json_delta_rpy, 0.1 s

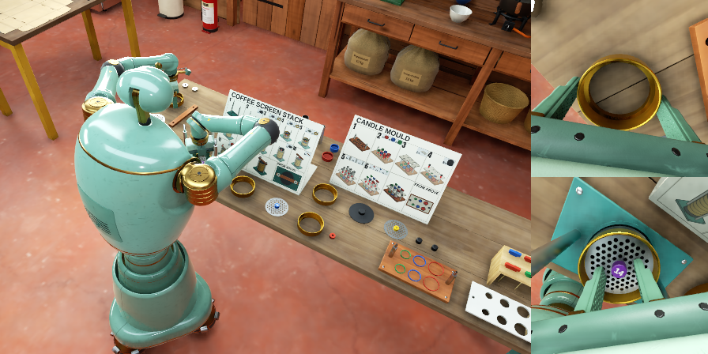R 349 25 54, 0 0 -100, 81 -59 0, 40. L 591 451 19, 1 1 -100, -56 -83 -2, 99. Base. Camera -481 -859 1290, 56 38 -74, 62 -78 7

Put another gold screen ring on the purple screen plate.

{"right": {"position": {"x": 0.0, "y": -0.1, "z": 2.0}}, "left": {"position": {"x": -0.6, "y": -0.5, "z": 2.0}, "rotation": {"roll": 0.0, "pitch": 0.1, "yaw": 0.0}, "grip": 0.81}}
